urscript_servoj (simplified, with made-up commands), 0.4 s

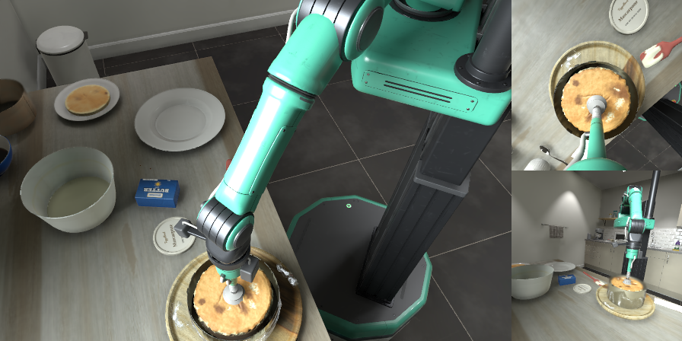R joints -73 77 12 51 0 41 73, 221 518 95, 0 0 -100, 0 -100 0, 0. Torso joints 888. Camera 54 778 870, 26 -57 -78, -91 -40 -1
servoj([-1.2692, 1.3389, 0.2076, 0.8902, -0.0037, 0.7073, 1.2716])
rq_move(255)
set_torso([0.888])

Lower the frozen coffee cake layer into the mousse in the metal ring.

servoj([-1.2690, 1.3961, 0.1948, 0.8435, -0.0050, 0.7089, 1.2724])
rq_move(0)
